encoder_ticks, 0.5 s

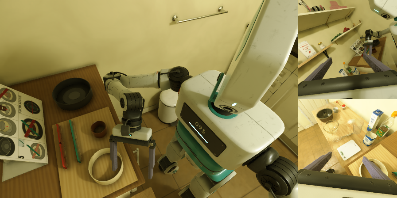R joints 74 39 -52 129 -99 86 43, 406 -34 199, 31 51 -80, 68 -71 -18, 128. L joints 8 58 71 119 -49 90 -33, 286 341 444, 62 -78 -7, -73 -54 -42, 128. Torso joints 378. Base. Camera 474 151 845, -36 -52 -77, -85 53 3
2895,2494,1458,3512,925,3031,2538,128,2140,2711,2854,3401,1493,3068,1678,128,378,0,0,2048

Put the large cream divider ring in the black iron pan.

3014,2493,1229,3513,813,3047,2758,128,2140,2713,2853,3400,1494,3067,1678,128,377,0,0,2048
